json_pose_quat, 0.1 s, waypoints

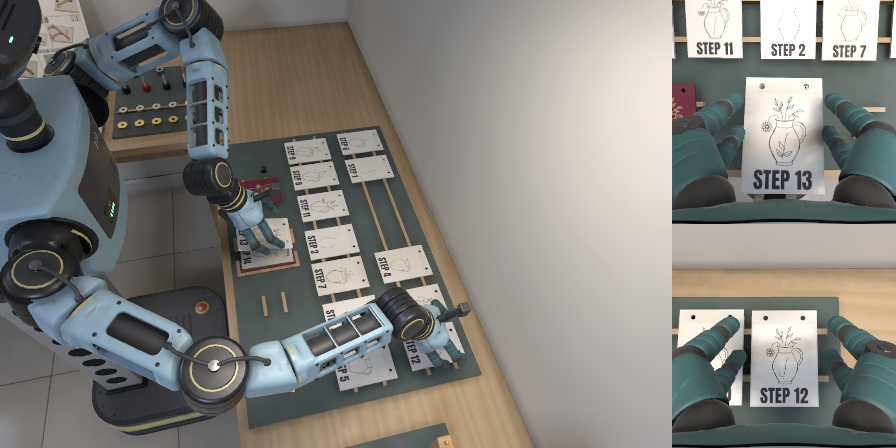R 714 -353 860, 58 0 -82, 0 -100 0, 80, tips 19 -48 131, 19 48 131, -19 49 131, -19 -48 131. L 405 -47 902, 44 0 -90, -1 -100 0, 74, tips 19 45 131, 19 -45 131, -19 -48 131, -19 47 131. Base. Camera 384 -607 1711, 17 55 -82, 97 -23 5
{"right": {"position": [0.714, -0.353, 0.860], "rotation": [0.001, -0.953, 0.000, -0.303], "gripper": 0.080, "thumb": [0.019, -0.048, 0.131], "index": [0.019, 0.048, 0.131], "middle": [-0.019, 0.049, 0.131], "ring": [-0.019, -0.048, 0.131]}, "left": {"position": [0.405, -0.047, 0.902], "rotation": [0.001, 0.974, -0.006, 0.225], "gripper": 0.074, "thumb": [0.019, 0.045, 0.131], "index": [0.019, -0.045, 0.131], "middle": [-0.019, -0.048, 0.131], "ring": [-0.019, 0.047, 0.131]}, "base": [0.000, 0.000, 0.000]}

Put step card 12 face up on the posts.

{"right": {"position": [0.712, -0.355, 0.855], "rotation": [0.002, -0.954, 0.002, -0.299], "gripper": 0.081, "thumb": [0.019, -0.049, 0.131]}, "left": {"position": [0.405, -0.046, 0.899], "middle": [-0.019, -0.021, 0.129], "ring": [-0.019, 0.021, 0.129]}, "base": [0.000, 0.001, 0.000]}
